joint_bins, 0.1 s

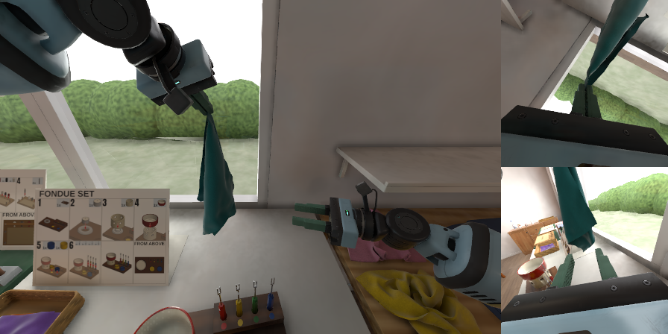R joints 82 62 -65 115 139 -23 -65, 510 -122 267, 34 93 -13, 94 -34 1, 40. L joints 153 33 -92 98 85 -72 -103, 569 96 515, 74 -22 -64, 2 95 -30, 2. Torso joints 429. Base. Head 0 29. Camera 193 0 576, 88 0 -48, 0 -100 0

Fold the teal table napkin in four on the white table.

128 126 128 127 128 126 128 94 127 131 130 131 128 131 124 0 128 128 128 128 128 128
